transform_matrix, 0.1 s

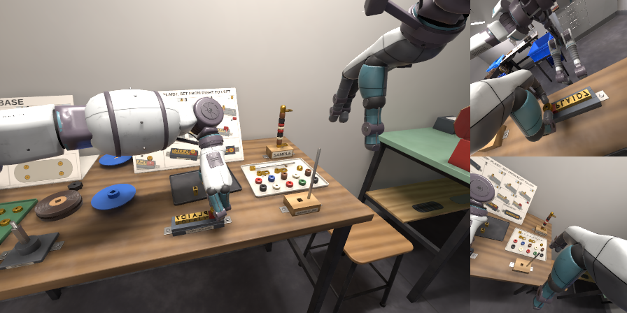R 659 -217 283, 0 0 -100, 100 0 0, 119, tips 21 -14 152, 30 130 154, 6 130 155. L 670 61 38, -5 -5 -100, 92 40 -6, 8, tips 24 -38 133, 26 -76 135, 9 -56 79. Camera 267 2 424, 88 2 -48, 3 -100 0
right matrix: 0.000 1.000 0.000 0.659 1.000 0.000 -0.001 -0.217 -0.001 0.000 -1.000 0.283; gripper: 0.119; thumb: 0.021 -0.014 0.152; index: 0.030 0.130 0.154; middle: 0.006 0.130 0.155
left matrix: -0.399 0.916 -0.046 0.670 0.916 0.397 -0.049 0.061 -0.026 -0.062 -0.998 0.038; gripper: 0.008; thumb: 0.024 -0.038 0.133; index: 0.026 -0.076 0.135; middle: 0.009 -0.056 0.079

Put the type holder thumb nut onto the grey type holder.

right matrix: 0.000 1.000 0.001 0.658 1.000 0.000 0.001 -0.217 0.001 0.001 -1.000 0.283
left matrix: 0.087 0.995 -0.050 0.667 0.996 -0.087 0.003 0.062 -0.002 -0.050 -0.999 0.038; gripper: 0.000; thumb: 0.024 -0.043 0.131; index: 0.027 -0.071 0.132; middle: 0.009 -0.056 0.078
